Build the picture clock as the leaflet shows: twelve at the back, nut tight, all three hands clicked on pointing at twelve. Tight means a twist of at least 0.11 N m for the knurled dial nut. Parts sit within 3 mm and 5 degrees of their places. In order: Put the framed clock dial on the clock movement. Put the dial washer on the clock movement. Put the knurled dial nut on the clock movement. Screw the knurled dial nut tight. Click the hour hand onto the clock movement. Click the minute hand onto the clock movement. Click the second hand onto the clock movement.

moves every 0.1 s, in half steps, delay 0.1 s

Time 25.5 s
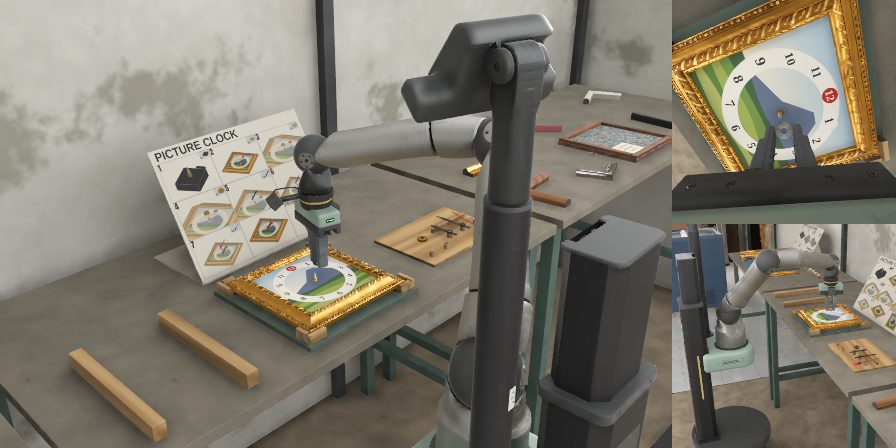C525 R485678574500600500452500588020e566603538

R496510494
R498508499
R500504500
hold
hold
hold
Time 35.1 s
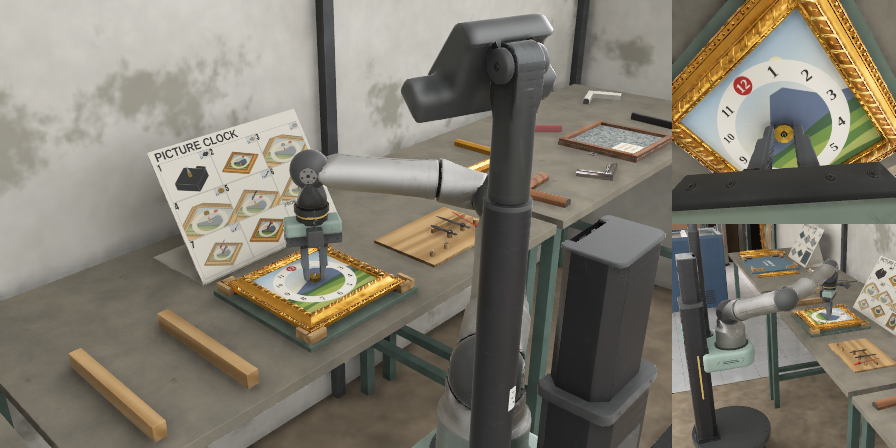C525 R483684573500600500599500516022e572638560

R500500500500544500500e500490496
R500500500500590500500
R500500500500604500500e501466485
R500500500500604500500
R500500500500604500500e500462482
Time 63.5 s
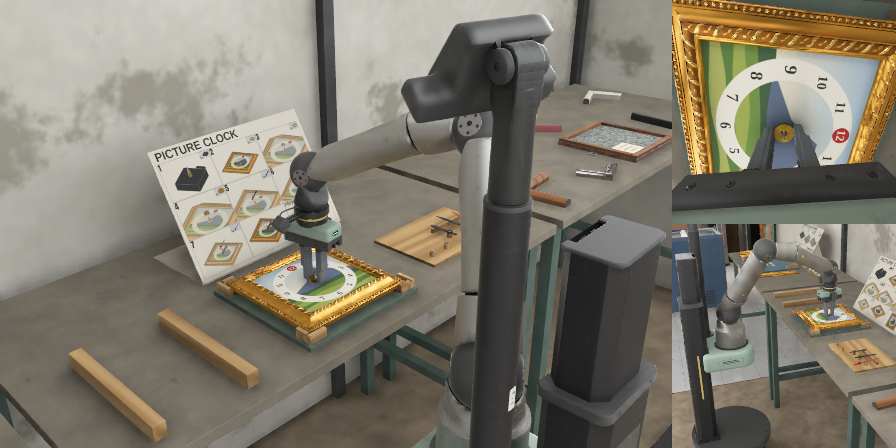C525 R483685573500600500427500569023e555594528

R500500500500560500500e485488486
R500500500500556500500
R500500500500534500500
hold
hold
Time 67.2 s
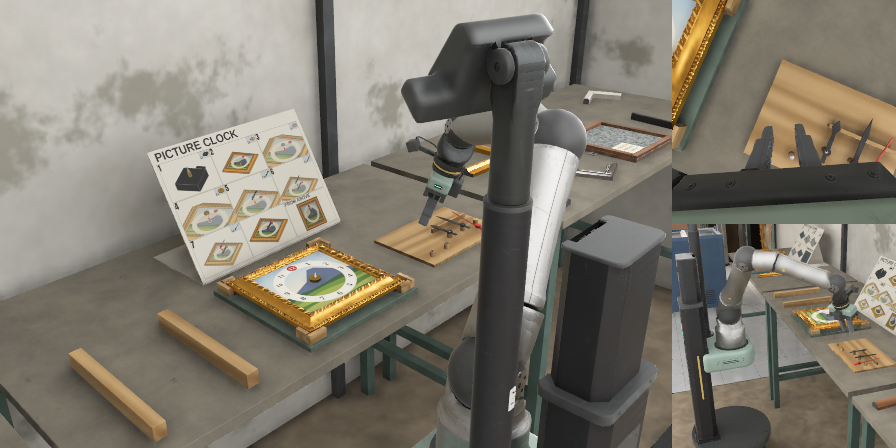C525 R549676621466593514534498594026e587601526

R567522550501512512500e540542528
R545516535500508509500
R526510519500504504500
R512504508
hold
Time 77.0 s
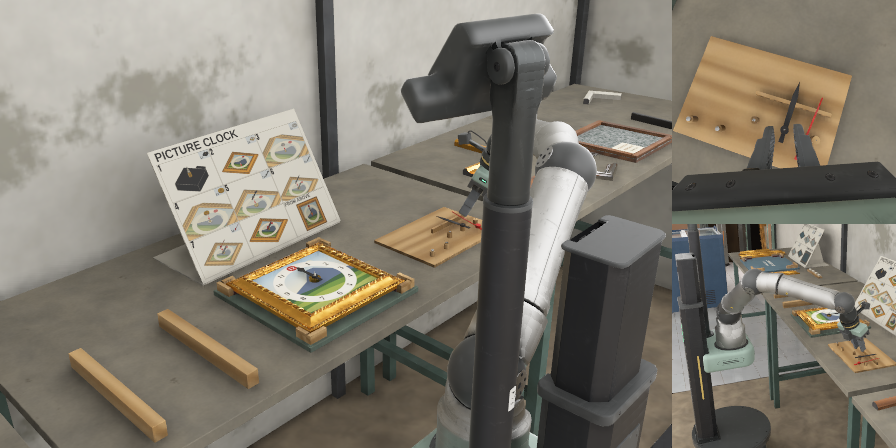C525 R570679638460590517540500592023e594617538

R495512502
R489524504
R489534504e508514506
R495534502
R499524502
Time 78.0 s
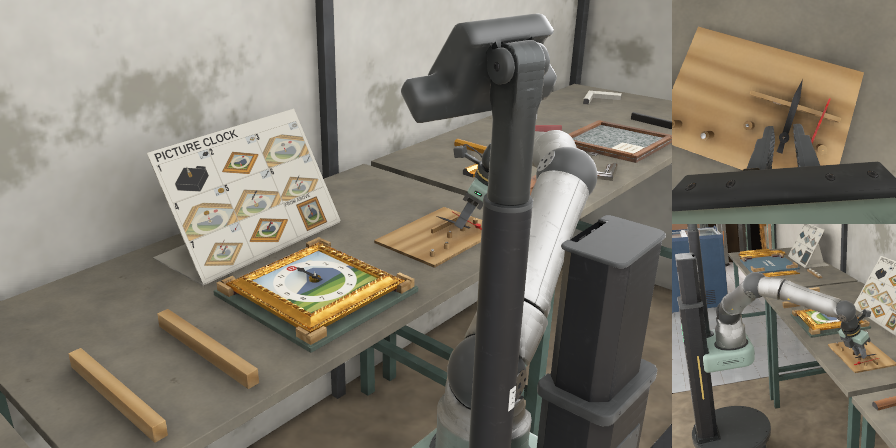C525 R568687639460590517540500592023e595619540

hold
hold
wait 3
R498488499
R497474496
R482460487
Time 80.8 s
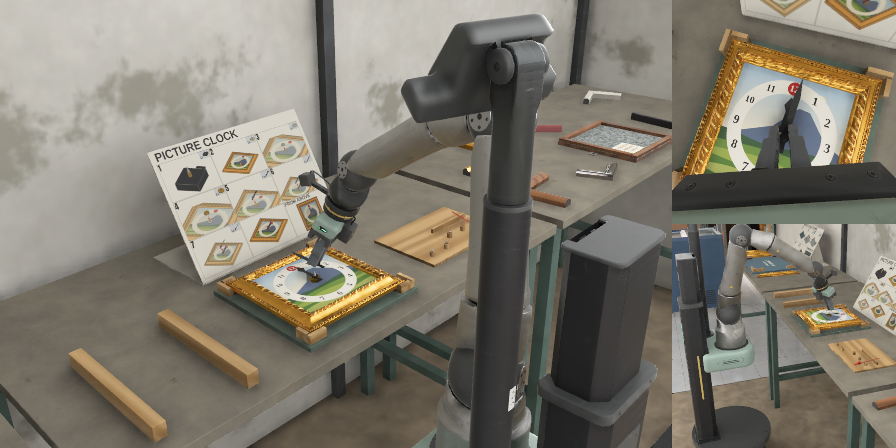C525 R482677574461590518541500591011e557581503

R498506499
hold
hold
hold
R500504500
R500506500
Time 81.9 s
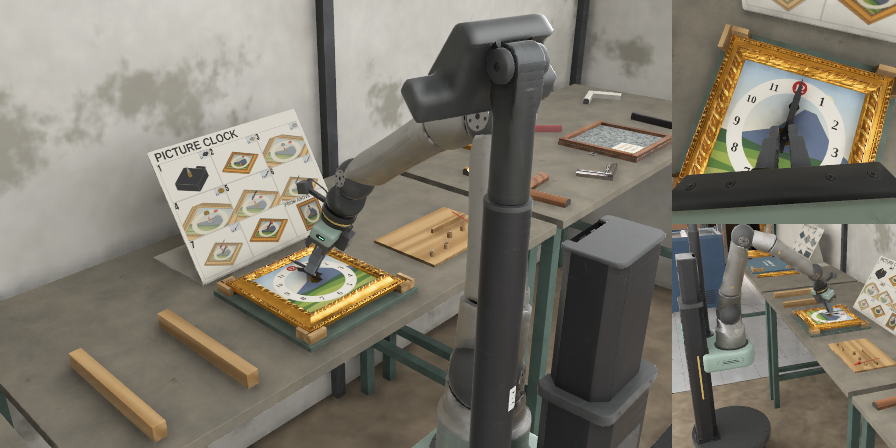C525 R482680573460590518541500591011e557582505

hold
hold
R500506500
R500510500
R500512500
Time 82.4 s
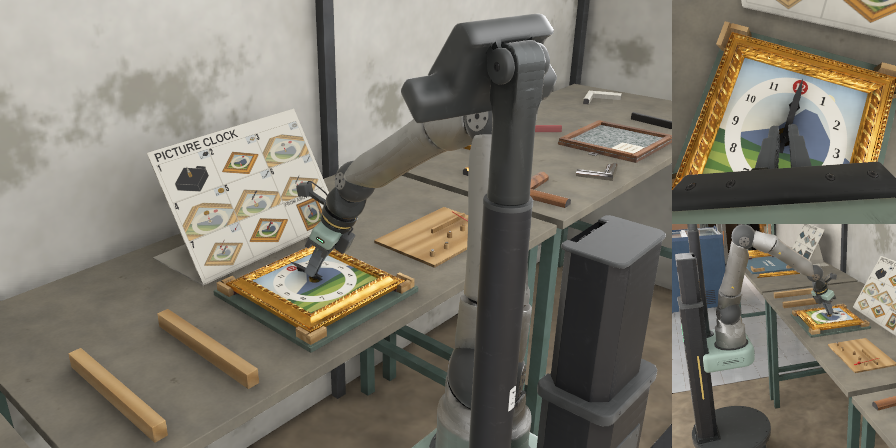C525 R482681573460590518541500591011e557582505

R500516500
R500518500
R500514500
R500506500
R500498500e505502503
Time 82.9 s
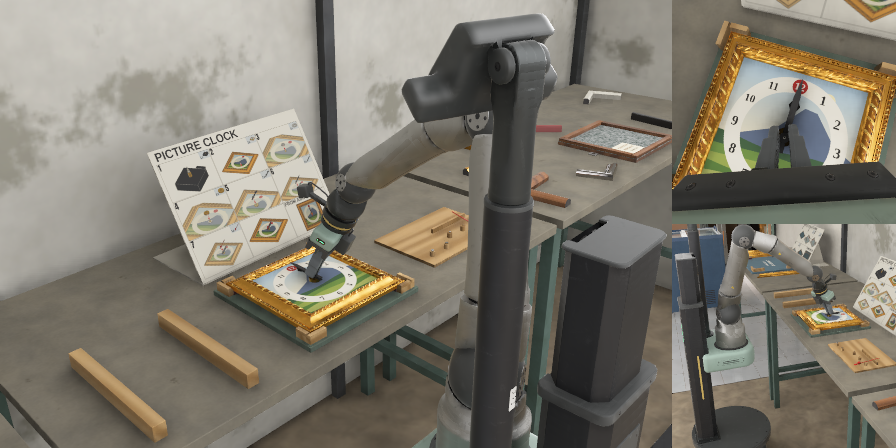C525 R482682573460590518541500591011e557582505

hold
hold
hold
R500498500500500500512
hold
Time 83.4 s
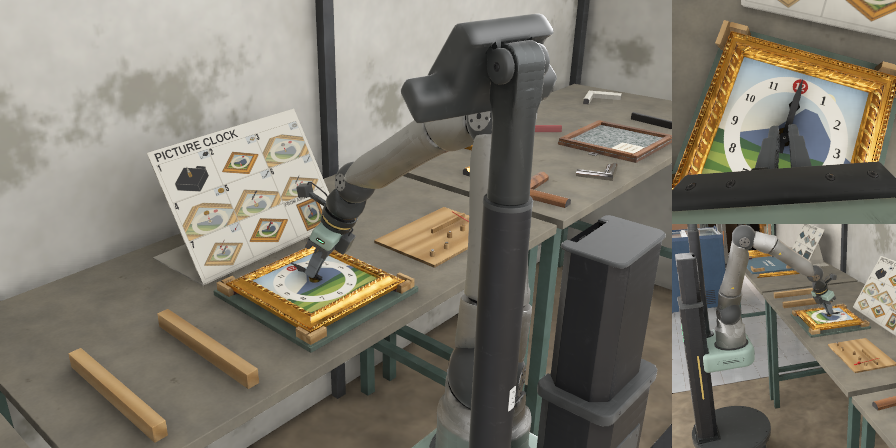C525 R482681574460590518541500591024e558582506

R501498498
hold
hold
hold
R502488501
R508476506
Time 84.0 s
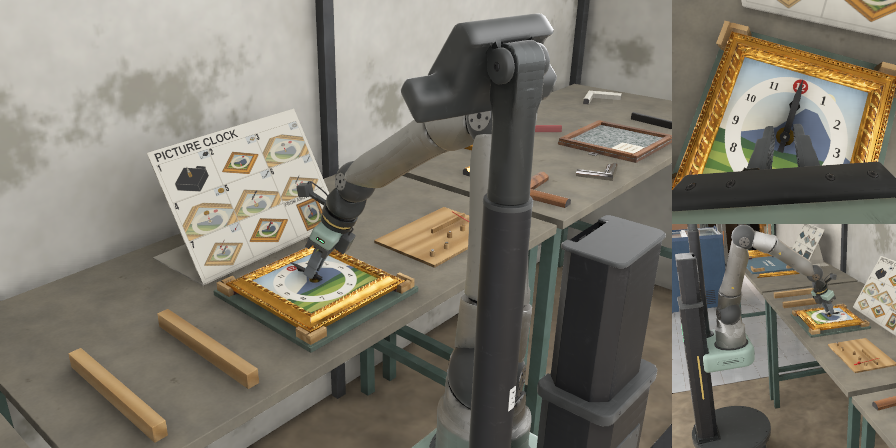C525 R482681573460590518541500591023e558582505

R532470522500504500500
R558470541500508500500
R580478556502512501500
R593490564502514501500e537506506
R600496570502514501500
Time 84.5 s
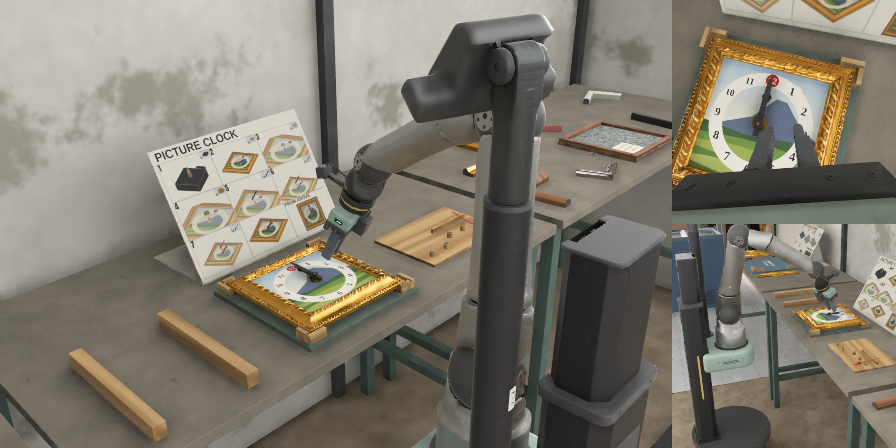C525 R496674583462590522548499588023e563582502

R603500571501514503500
R601500568502514501500
R602500569502514501500e542518524
R600500570502514501500e548524529
R602500570502514501500
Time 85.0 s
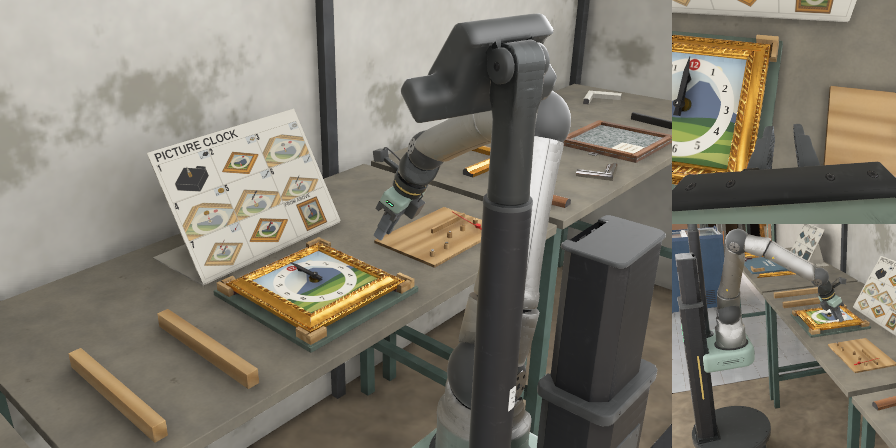C525 R525673603463589527559499581023e575587509

R600500570502514501500
R602500569502514501500
R602502570504514502500e545534535
R600504570503514504500e547540536
R602512569503514504500e541544539
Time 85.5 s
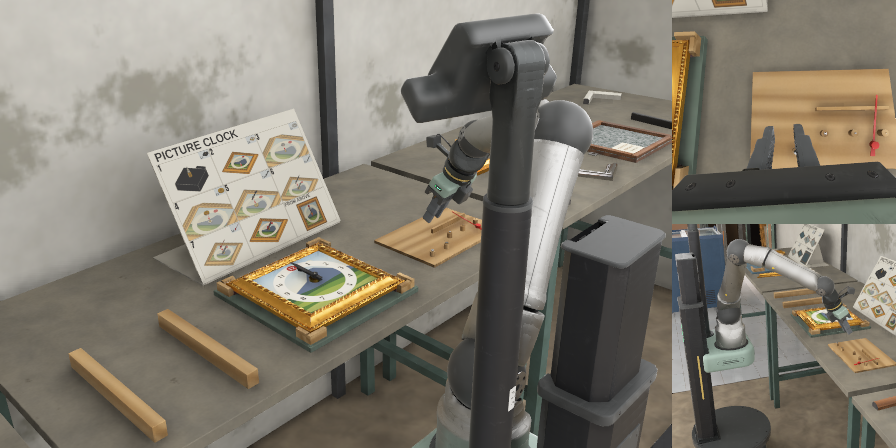C525 R553674623466588534569499572023e587596519

R595520565504512502500e538546540
R585528558502512501500e535546539
R572530550502510501500
R548522534502508501500
R528514520502506501500
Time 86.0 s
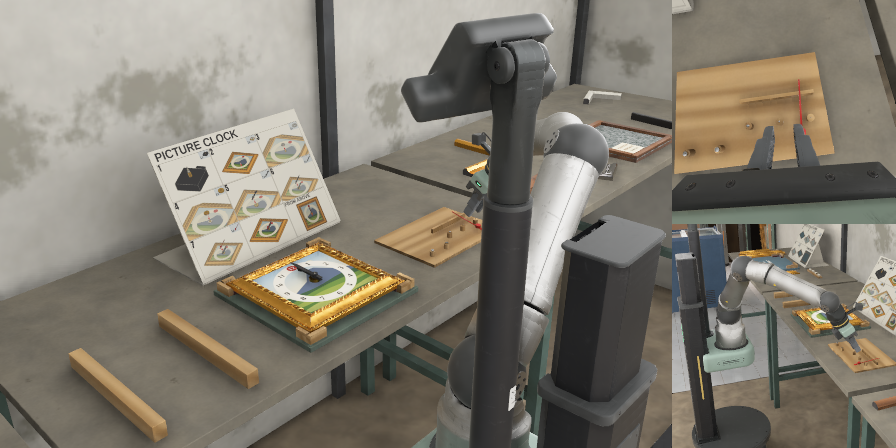C525 R577680639468587538576500564023e595607529

R511506510
R504504502
hold
hold
R496512505
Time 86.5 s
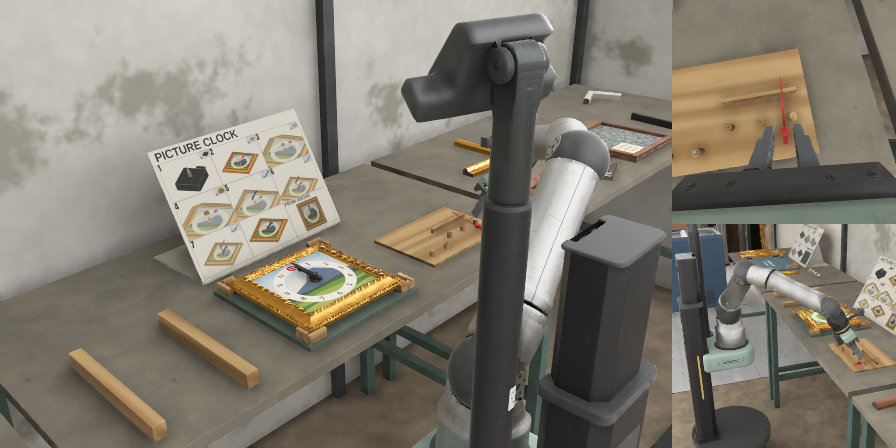C525 R579681640468586539578500563023e596608529

R491524509
R493532510
R497530505
R496524503
R497512501
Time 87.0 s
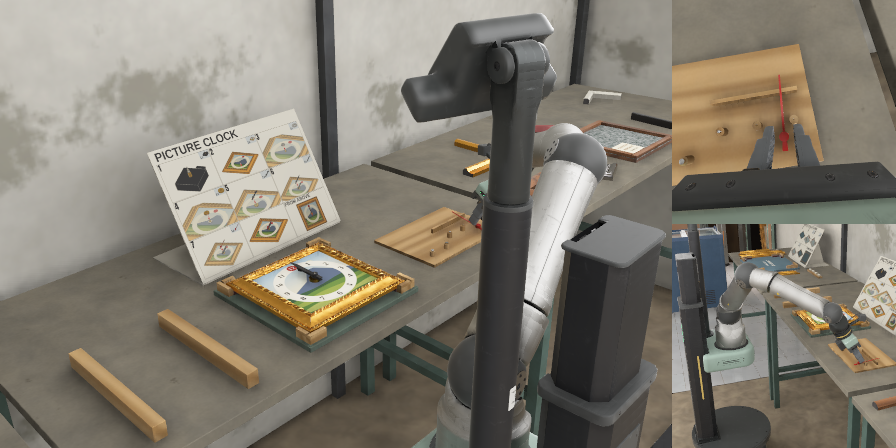C525 R578688642468586539578500563023e596611532

hold
hold
R501500498500500500477
hold
R500500500
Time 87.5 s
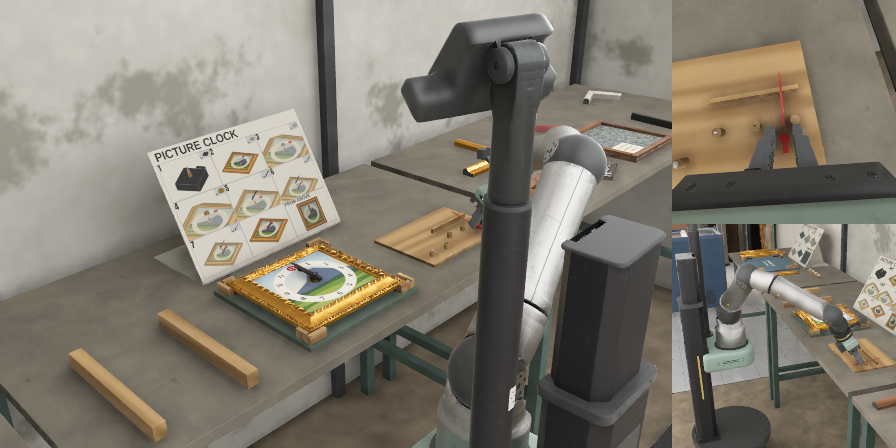C525 R578689642468586540578500563011e596611532

hold
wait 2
R500486500
R496470498
R480456486e489476481
R458448471498500499500e479460470
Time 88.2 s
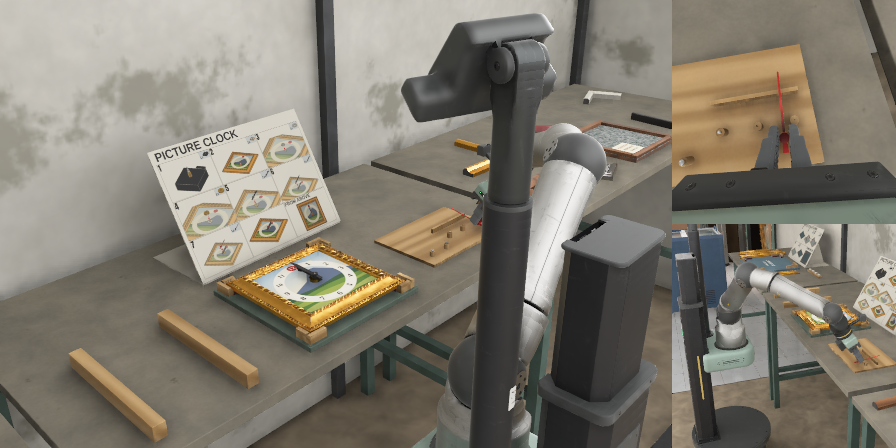C525 R577685641468586540578500563012e594608530

R434444453497498496500e462444458
R412452438495498496500e452438451
R401472429495498497500
R396490426496498498500
R394500425497498496500
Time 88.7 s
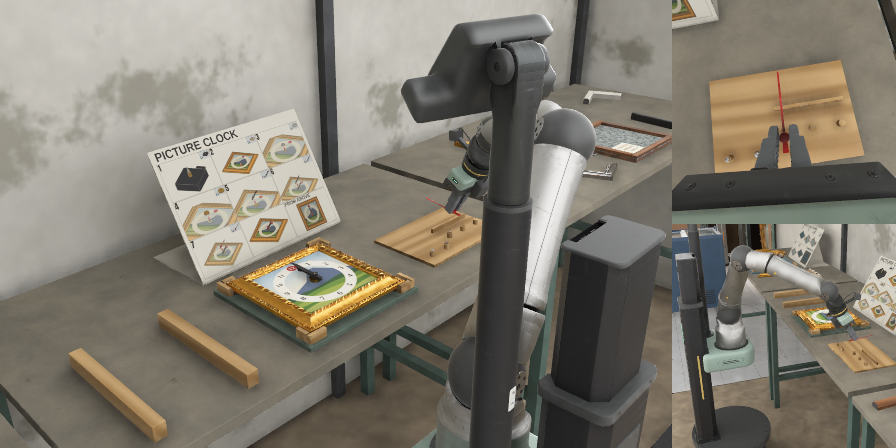C525 R555674626470588537577499564012e581592517

R394500425495498496500e445460458
R396500426495498497500
R396502426495498497500
R394500425495498497500
R396500426496498498500e449480463
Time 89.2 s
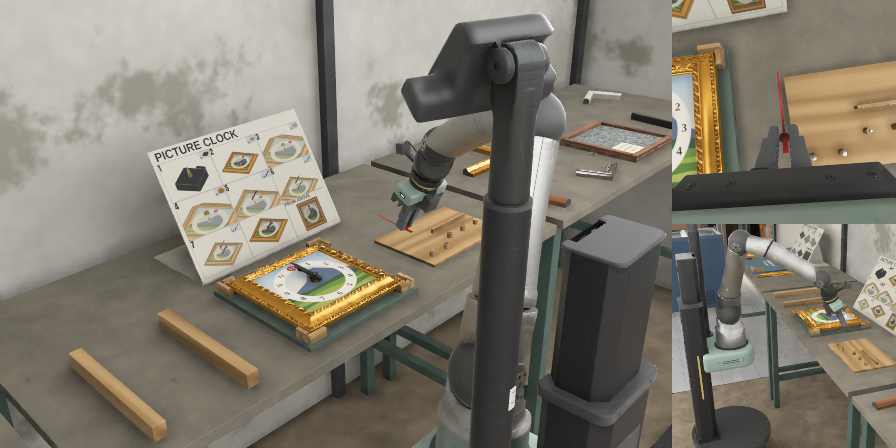C525 R525674605473590533576499565012e564583505

R396500426497498496500e455484465
R396500426495498496500e456486468
R394500425495498497500e457490473
R402502431496498498500e464494478
R427504448e471496486
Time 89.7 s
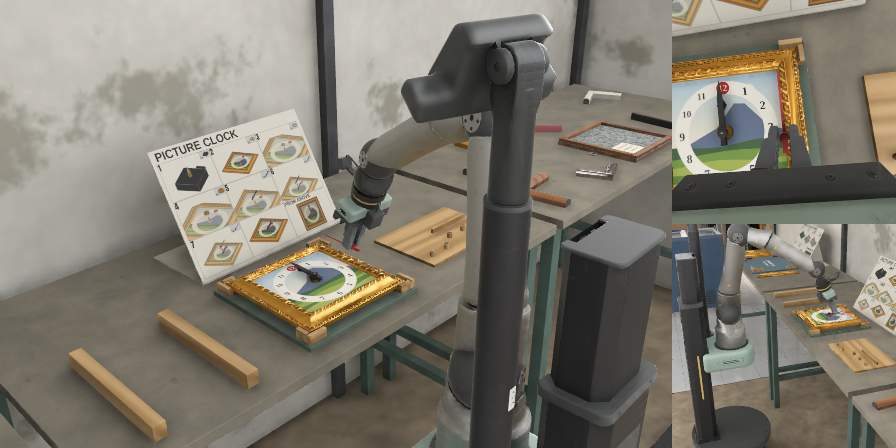C525 R496674584475592530575499566012e552579497

R452508466498498499500e471496491
R463512476e467498491
R466510477498500499500e468500489
R477510483e474500490
R487510490e482500496
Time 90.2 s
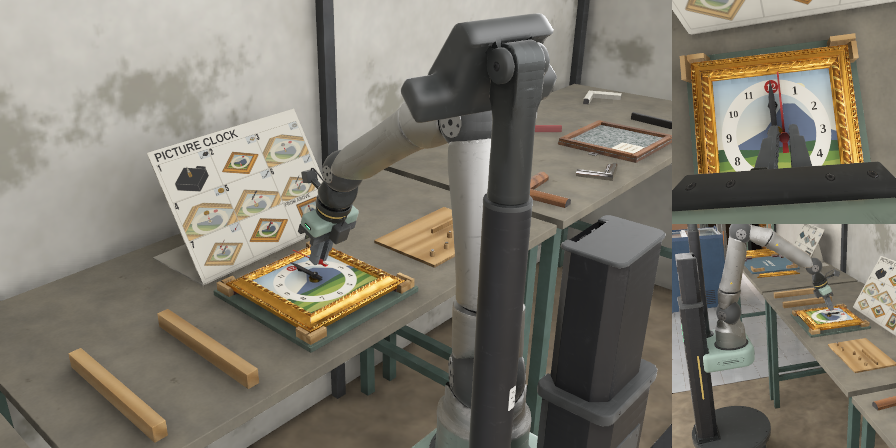C525 R484676575476593528574499567012e544579494

R494510495e491500500
R496506498
hold
R500500500
hold
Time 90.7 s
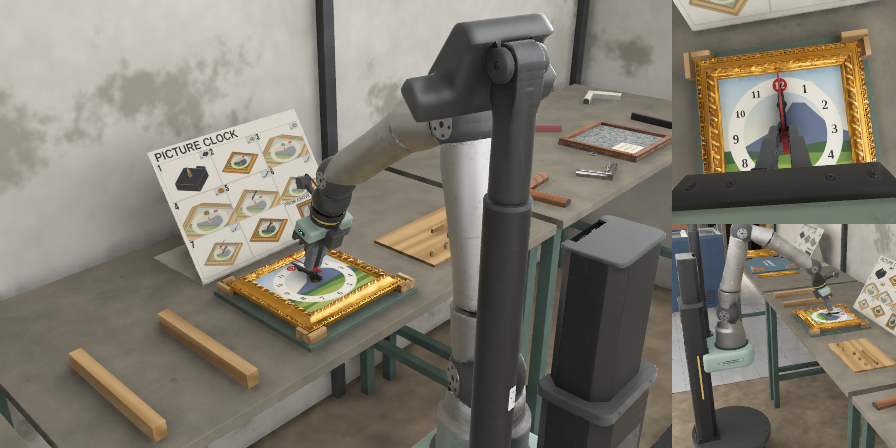C525 R482678574476593528574499567012e543579494

hold
R500504500
R499506502
R499506502
R500506500
hold
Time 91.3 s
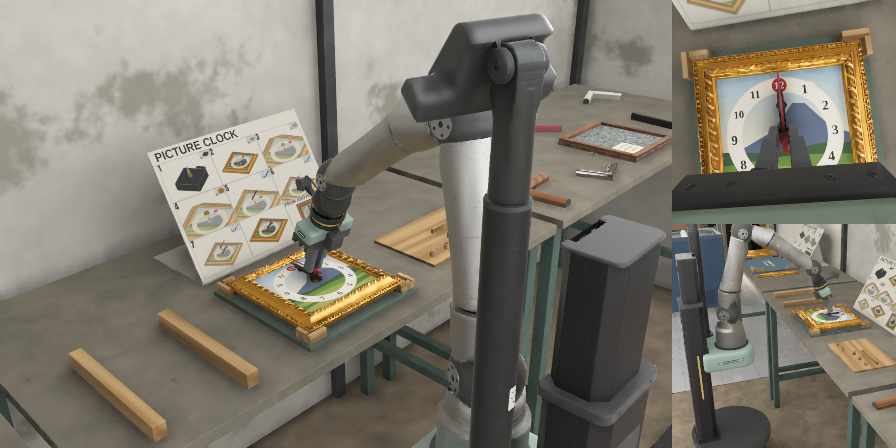C525 R482679574476593528574499567012e543579495

hold
hold
R500504500
R500510500
R500514500
R500518500
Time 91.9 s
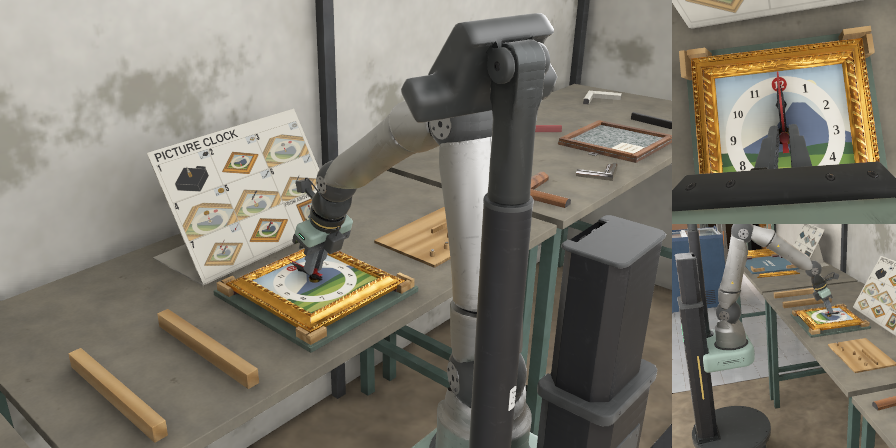C525 R482680574475593529574499567012e543579495

hold
hold
R500508500
R500500500
R500498500
hold
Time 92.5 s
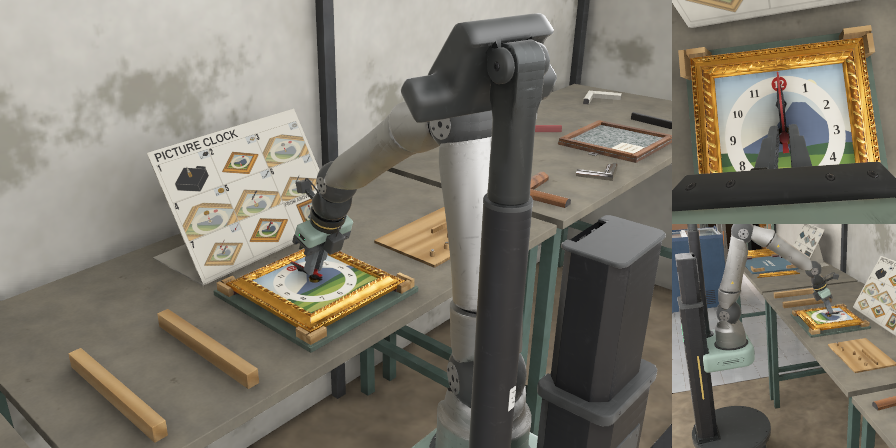C525 R482680574476593528574499567012e543579495

hold
R500498500500500500511
hold
hold
hold
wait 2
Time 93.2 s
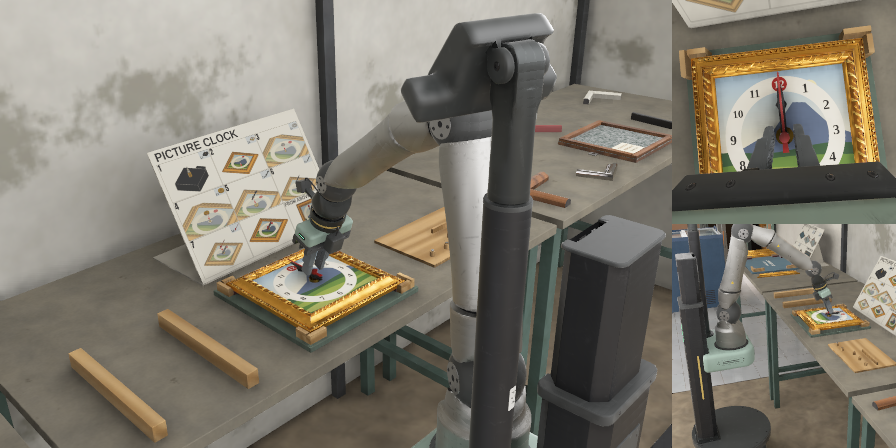C525 R482680574476593528574499567023e543579495

R500490500
R500476500500500500510
R504458495
R511444490500500500537
R522432477
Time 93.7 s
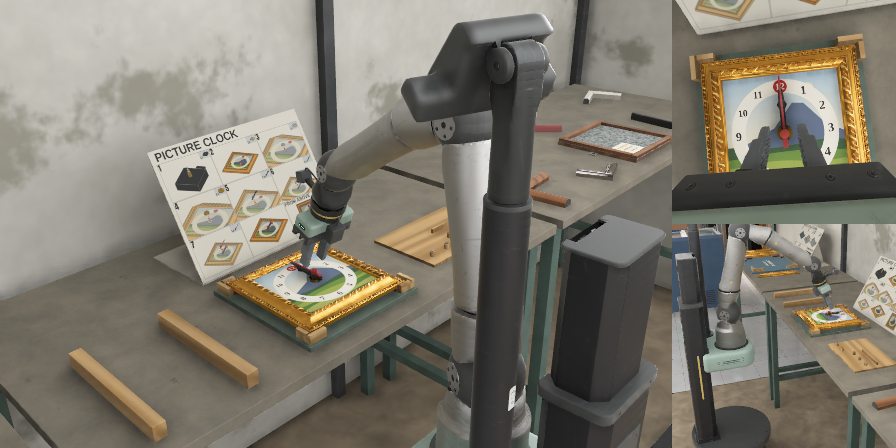C525 R483671573476593528574499567062e544578489

R531428468498500499538
R532432466
R529440472500500500511
R521456479
R513474486
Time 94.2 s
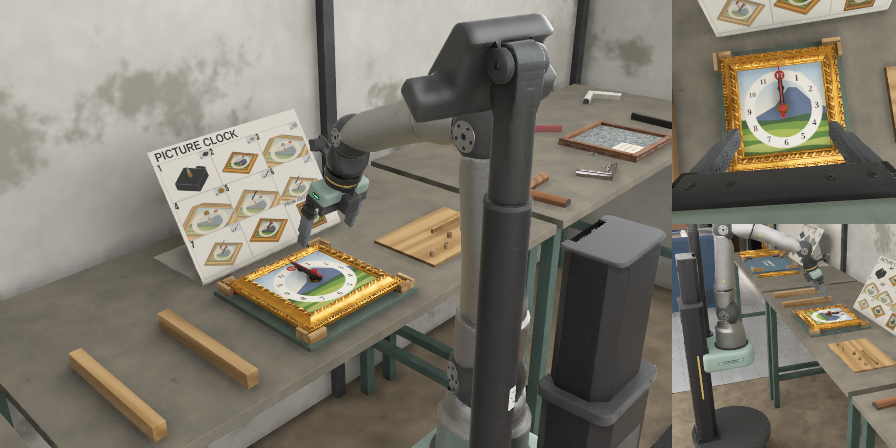C525 R491654565475593528574499567110e549576472

R506490496
hold
hold
R498500499
hold
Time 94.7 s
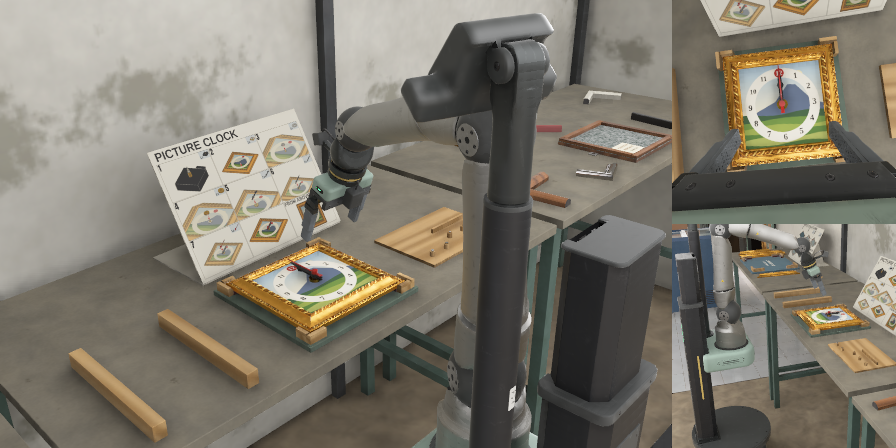C525 R492653564476593528574500567110e549576471

R500500500
hold
hold
hold
hold
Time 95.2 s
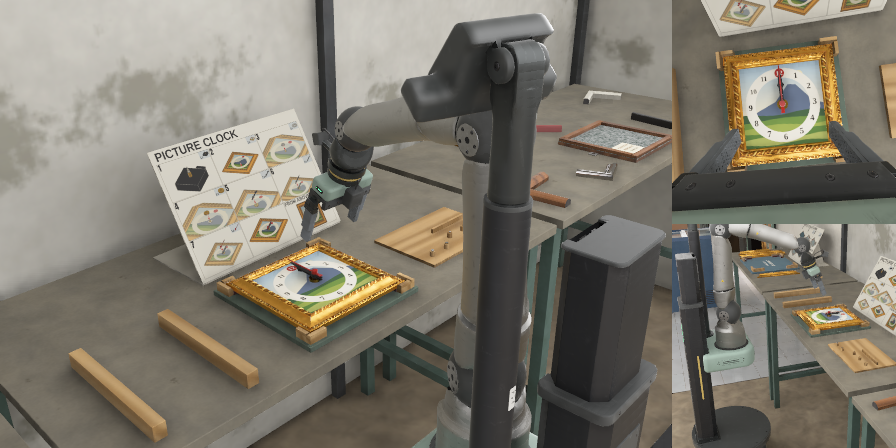C525 R492653564476593528574499567110e549576471

hold
hold
hold
hold
hold
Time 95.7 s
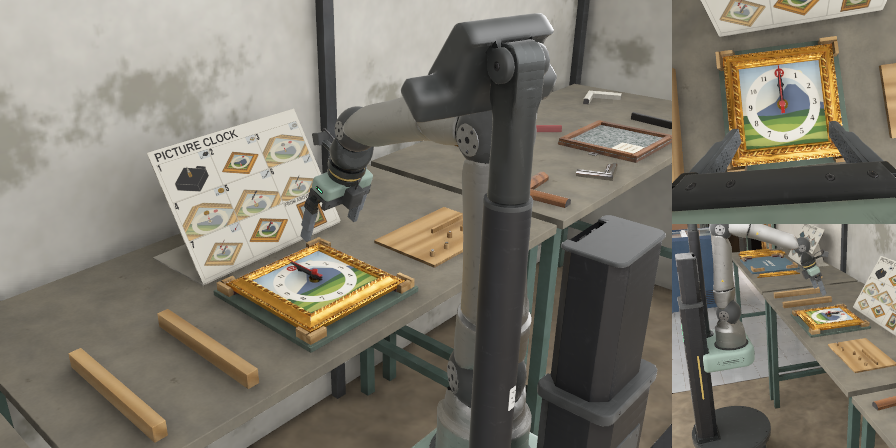C525 R492653564476593528574499567110e549576471

done
